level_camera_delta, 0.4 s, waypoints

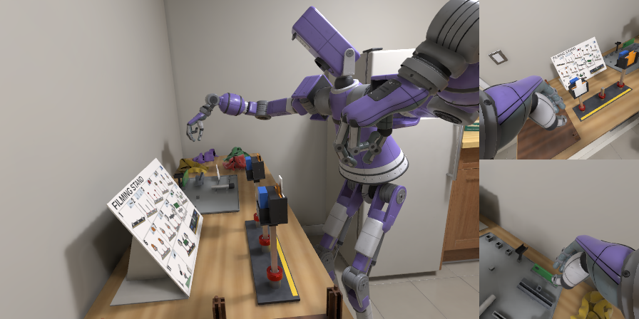R -243 224 1355, 2 99 -11, -99 1 -14, 12, tips 15 34 124, 23 61 126, 6 60 125, -10 41 66. L 203 124 443, 2 97 26, 100 0 -6, 13, tips 15 -33 124, 24 -60 126, 6 -61 125, -10 -40 66. Base. Camera 1283, -2 25 97, 100 6 0

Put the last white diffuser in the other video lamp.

R511533601513513496501t500500500i500500500m500500500r500500499 L500499500500500500499i500499500r500500500 B500500500
